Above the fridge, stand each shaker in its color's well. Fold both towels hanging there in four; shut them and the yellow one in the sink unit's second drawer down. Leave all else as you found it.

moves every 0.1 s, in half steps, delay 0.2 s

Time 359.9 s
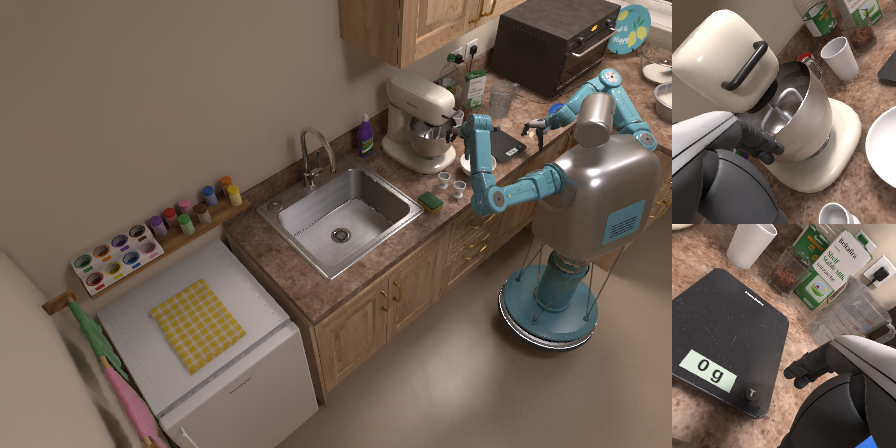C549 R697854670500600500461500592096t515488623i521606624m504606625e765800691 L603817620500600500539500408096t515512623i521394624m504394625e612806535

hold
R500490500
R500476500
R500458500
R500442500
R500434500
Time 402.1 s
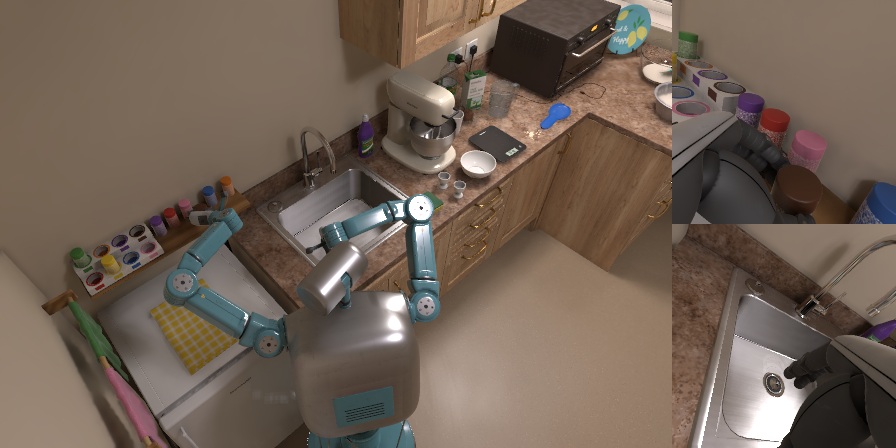C549 R472832512500600500481500598096t515488623i521606624m504606625e546786512 L358816550480555581597500524035t515480624i521429625m504429625e366792450

L500462496
L498436489502498501500
L490420482502496501500e506484487
L483418475500496500500
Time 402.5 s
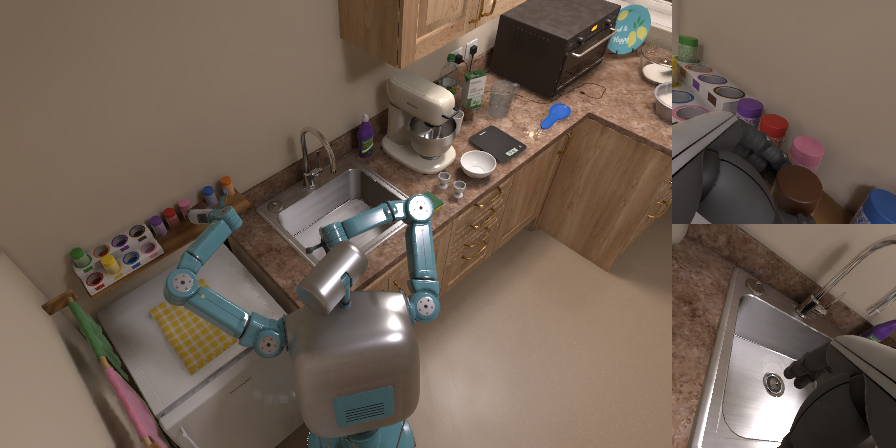C549 R472832512500600500481500598096t515488623i521606624m504606625e546786512 L358812550480555581597500524036t515480624i521430625m504429625e366791450

L474426471500494500500
L455448466500492500500
L437474464500488500500
L422492462500488500500
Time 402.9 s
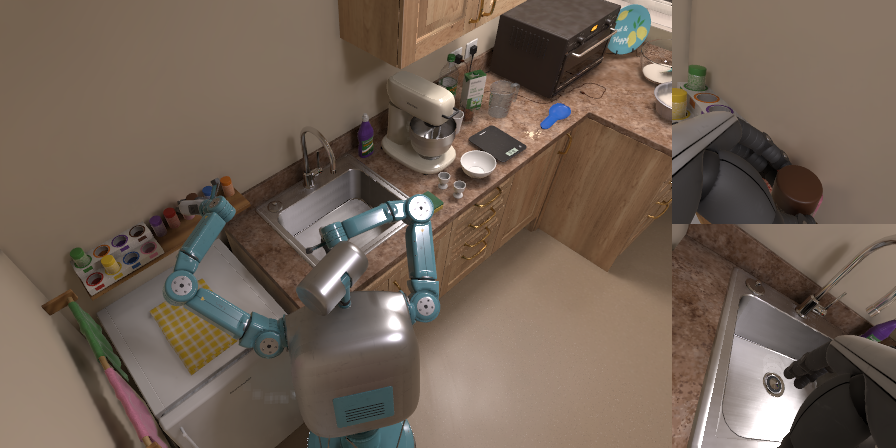C549 R472832512500600500481500598096t515488623i521606624m504606625e546786512 L354796545477555581596500527036t515480624i521430625m504429625e367787446

L420498462502488501500
L418502461502488501500
L419500460500488500500
L419500460500486500500
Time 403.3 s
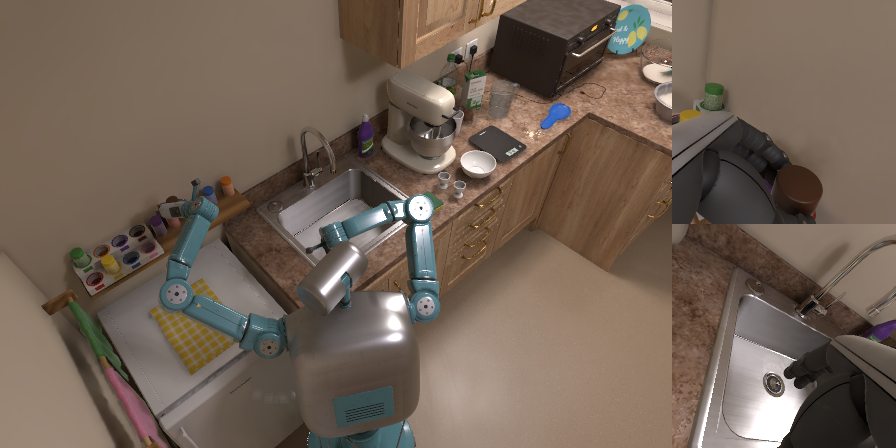C549 R472832512500600500481500598096t515488623i521606624m504606625e546786512 L339792537471555579594500535036t515480624i521430625m504429625e364790440

L420500462502486501500
L419502471502490501500
L417504482500492500500
L427510496500492500500
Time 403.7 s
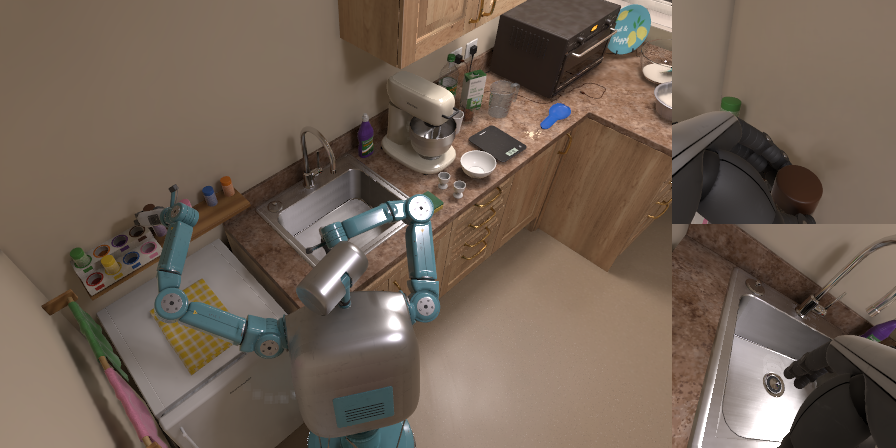C549 R472832512500600500481500598096t515488623i521606624m504606625e546786512 L321792529464554576590500543036t515480624i521430625m504429625e361794436

L443516504
L466520504
L487520501
L497512501
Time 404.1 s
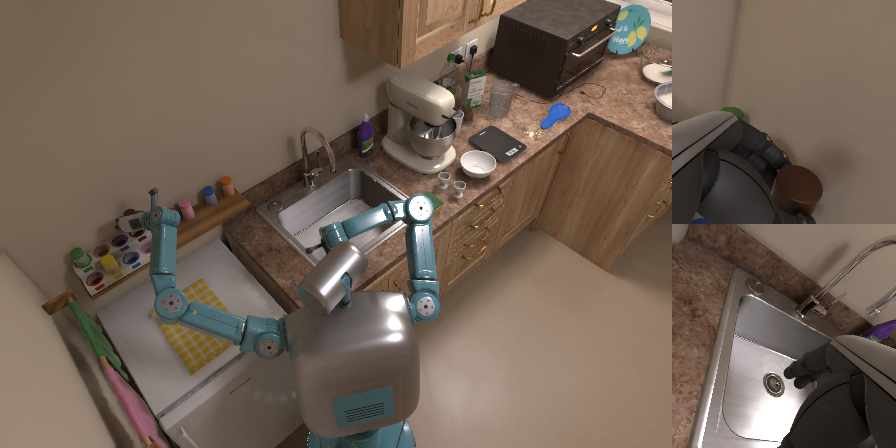C549 R472832512500600500481500598096t515488623i521606624m504606625e546786512 L305794527460554574588500548036t515480624i521430625m504429625e360796437

hold
hold
hold
L503500499
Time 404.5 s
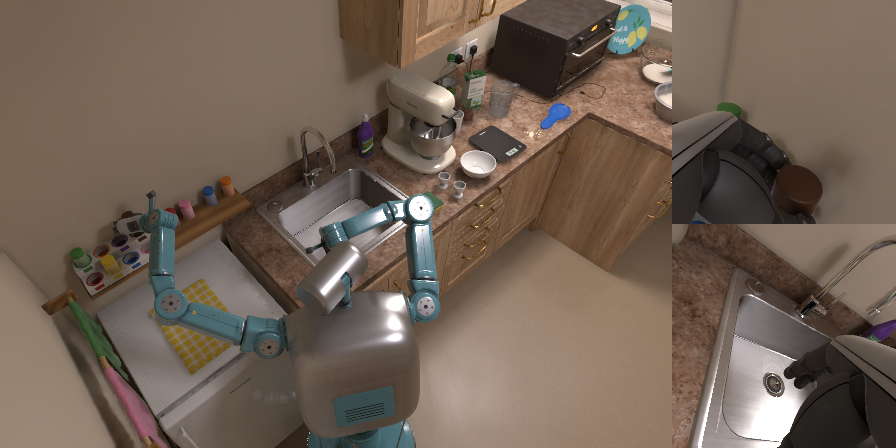C549 R472832512500600500481500598096t515488623i521606624m504606625e546786512 L303797527460554574588500548036t515480624i521430625m504429625e359797437

L503502499
L503504499
L500506500
L500506500
L502508501
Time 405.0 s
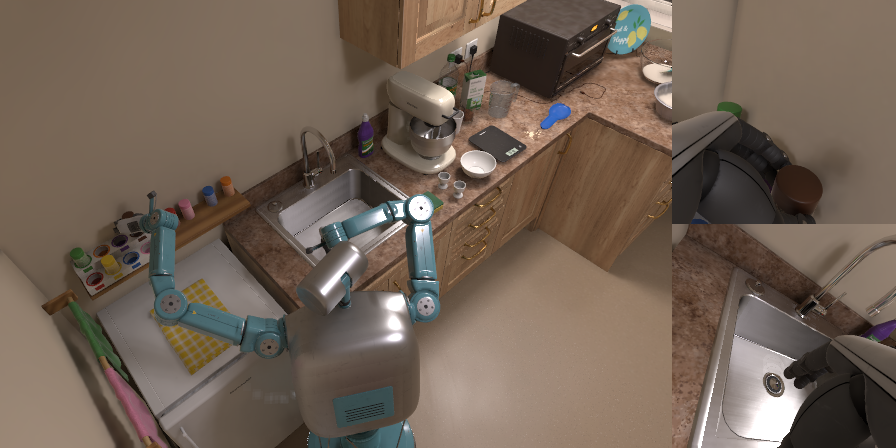C549 R472832512500600500481500598096t515488623i521606624m504606625e546786512 L304798527460554574588500548036t515480624i521430625m504429625e359797437

L502510501
L500510500
L498510499
L501510498
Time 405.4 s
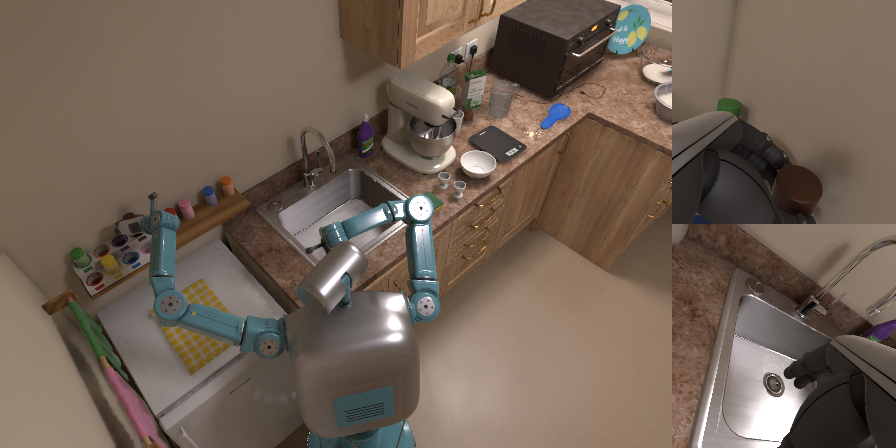C549 R472832512500600500481500598096t515488623i521606624m504606625e546786512 L304799527460554574588500548036t515480624i521430625m504429625e359798437

L501510498
L500508500
L500508500
L500510500
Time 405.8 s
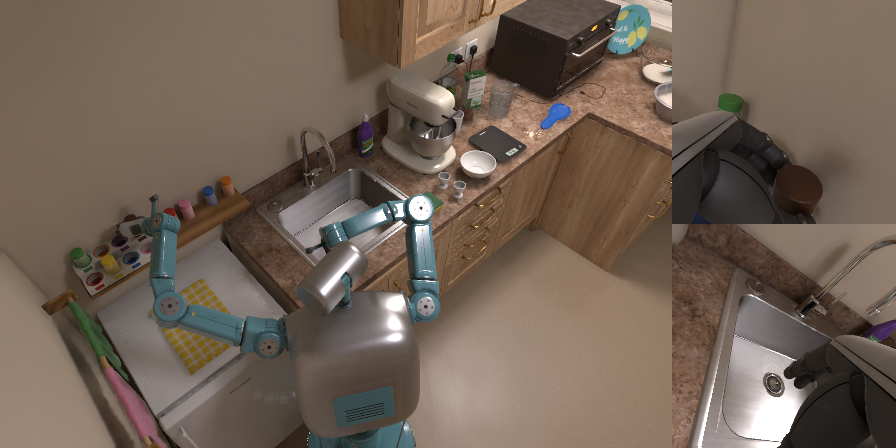C549 R472832512500600500481500598096t515488623i521606624m504606625e546786512 L304802527460554574588500548036t515480624i521430625m504429625e358799436

L500510500
L500508500
L500508500
L500510500
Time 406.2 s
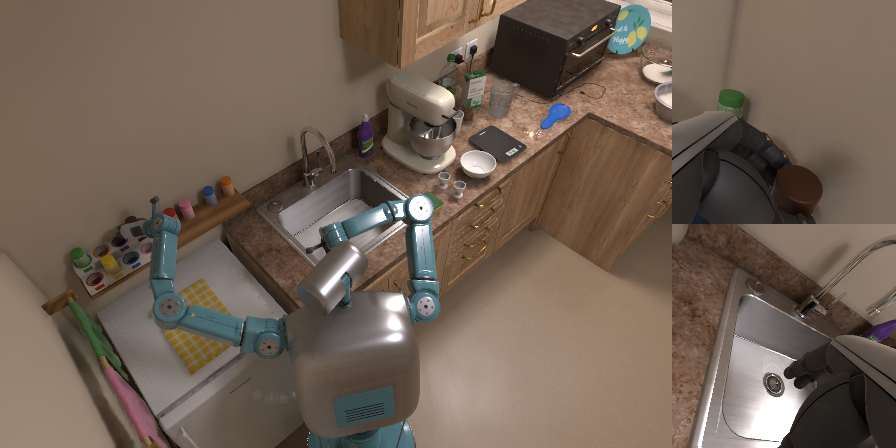C549 R472832512500600500481500598096t515488623i521606624m504606625e546786512 L304804527460554574588500548036t515480624i521430625m504429625e358800436

L500510500
L500508500
L500510500
L500512500
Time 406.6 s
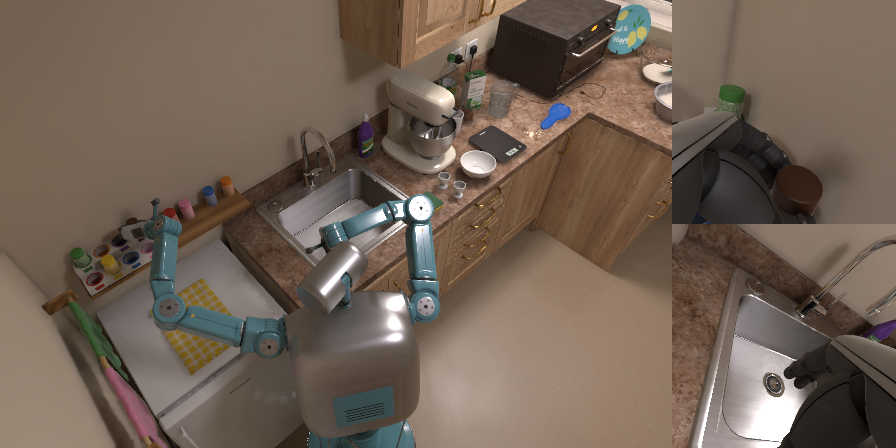C549 R472832512500600500481500598096t515488623i521606624m504606625e546786512 L304806527460554574588500548036t515480624i521430625m504429625e358801435

L500500500
hold
hold
hold
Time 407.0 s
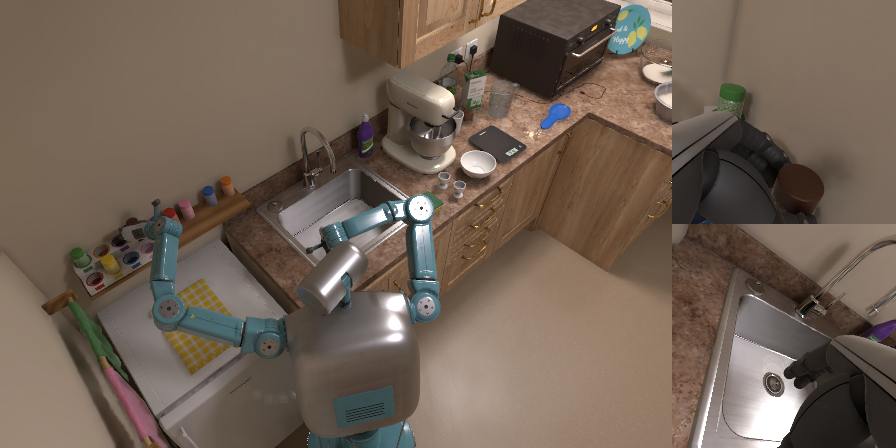C549 R472832512500600500481500598096t515488623i521606624m504606625e546786512 L304806527460554574588500548035t516480624i522430625m504429625e357801435

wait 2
Lt500489498i499507499
Lt500496500i500503500m500501500
Lt500501500i500499500m500499500
Lt500501500m500499500
Lt500502500i500498500m500498500
Lt500502500i500498500m500497500
Lt500505500i500494500m500494500
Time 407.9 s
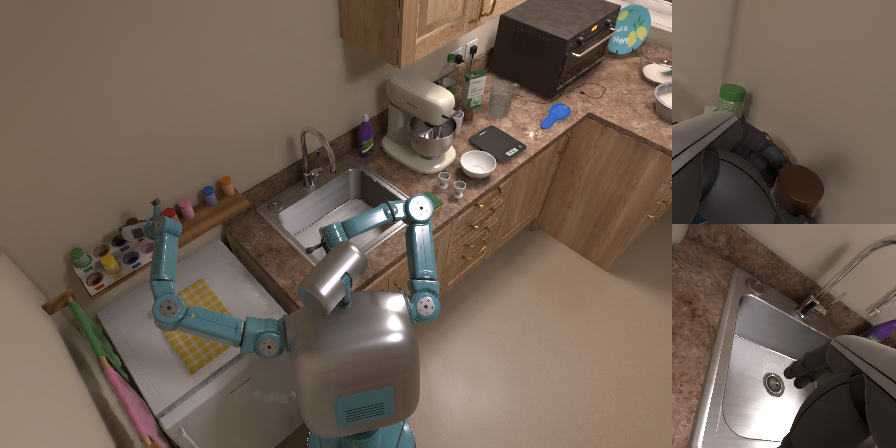C549 R472832512500600500481500598096t515488623i521606624m504606625e546786512 L304806527460554574588500548039t516482624i522428625m504428625e358801435

Li500493500m500493500
hold
hold
hold
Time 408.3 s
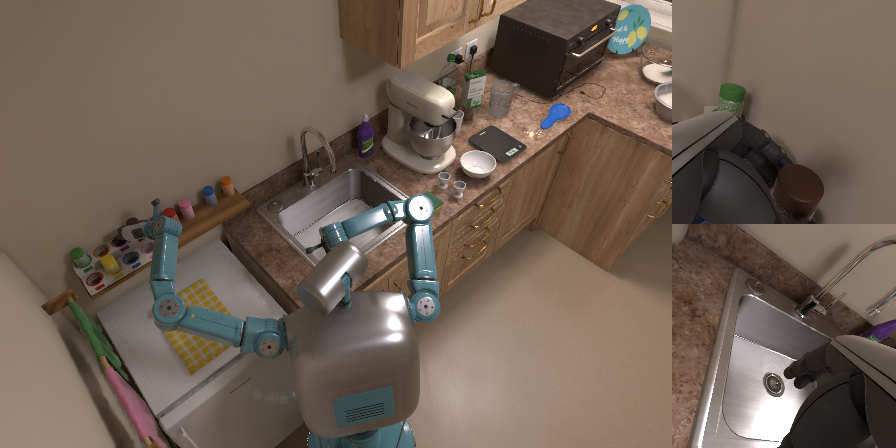C549 R472832512500600500481500598096t515488623i521606624m504606625e546786512 L304806527460554574588500548050t516486625i522422625m504421625e358801435

Lt499500500i499499500
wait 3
L502500501
hold
L502500501
hold
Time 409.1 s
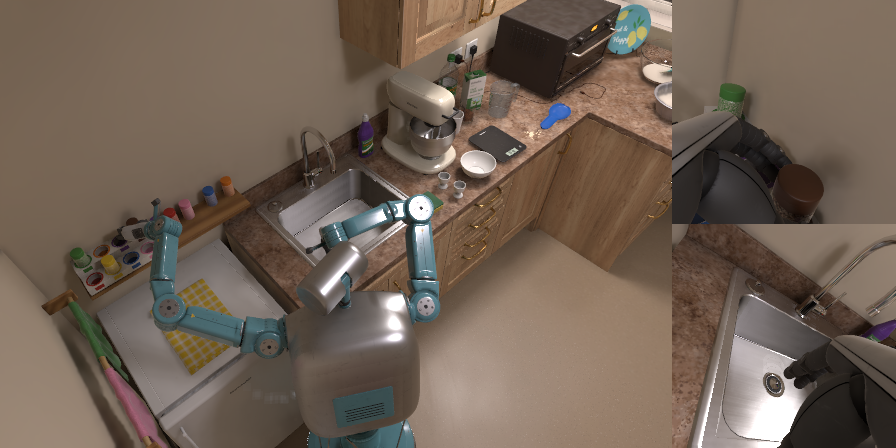C549 R472832512500600500481500598096t515488623i521606624m504606625e546786512 L304806527460554574588500548052t515487624i521420625m504420625e358801435

hold
L507490490
L514478478
L523462467
L533456464
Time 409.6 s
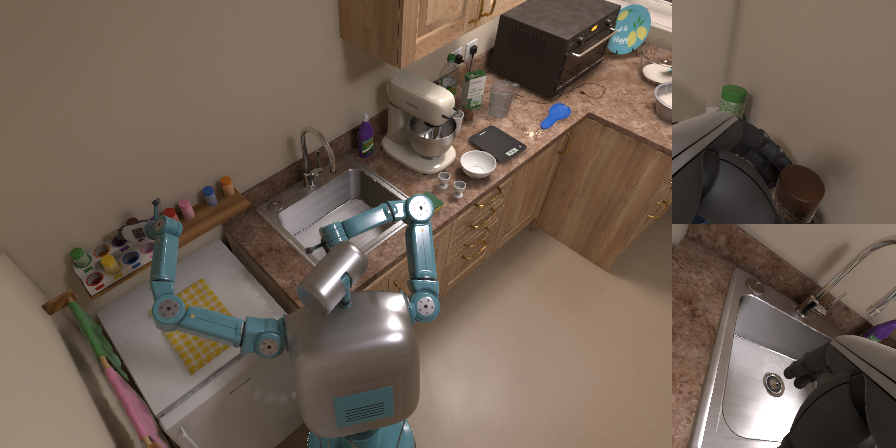C549 R472832512500600500481500598096t515488623i521606624m504606625e546786512 L305805526460554574588500548052t515487624i521420625m504420625e357801435

L550464482
L561478509500502500500t500502500i500498500m500498500
L565490535500508500500
L564502548498516499500
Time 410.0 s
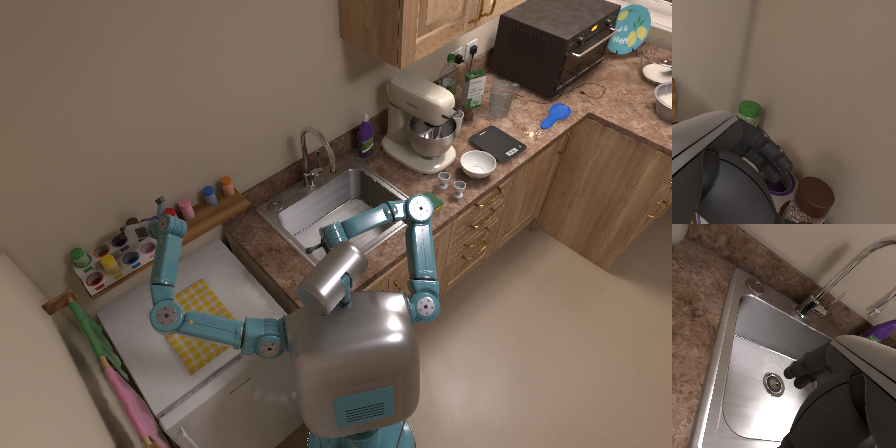C549 R472832512500600500481500598096t515488623i521606624m504606625e546786512 L313797521460554574588500547052t515487624i521419625m504419625e357800430

L561510553498518499500
L560512555500518500500
L560510555500518500500
L559510552500520500500
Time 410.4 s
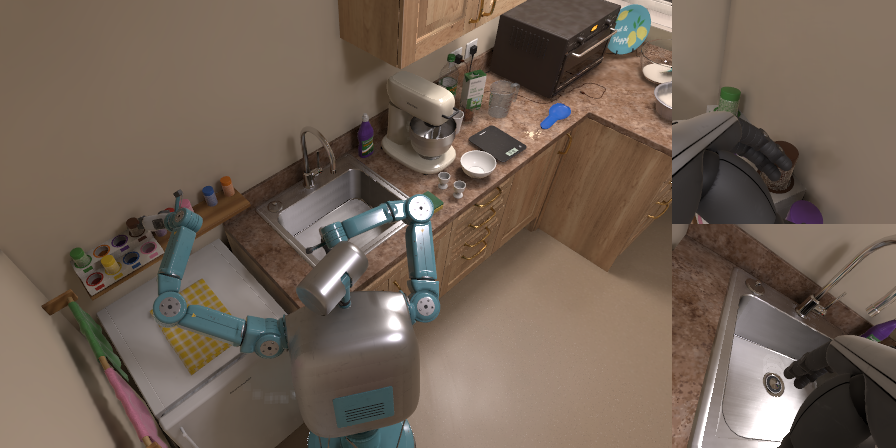C549 R472832512500600500481500598096t515488623i521606624m504606625e546786512 L327797531468554578592500538056t515488624i521418625m504418625e360796434

L559510552500520500500
L560510555498518499500
L560510555498518499500
L560510555500518500500
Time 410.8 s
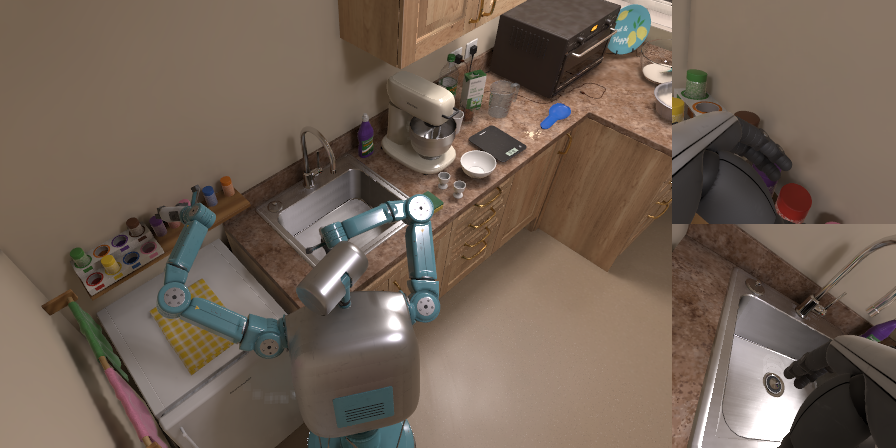C549 R472832512500600500481500598096t515488623i521606624m504606625e546786512 L341800543479554581597500525056t515488624i521418625m504418625e362792440

L558514554500516500500
L553518554500514500500
L544524550500510500500
L534530543
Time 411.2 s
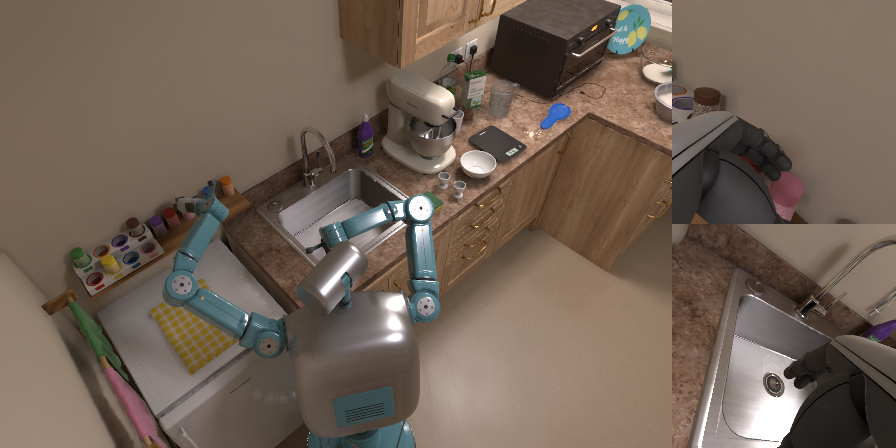C549 R472832512500600500481500598096t515488623i521606624m504606625e546786512 L354802554489555583599500513056t515488624i521418625m504418625e367789448

L523526531
L514518523
L506514520
L501516520
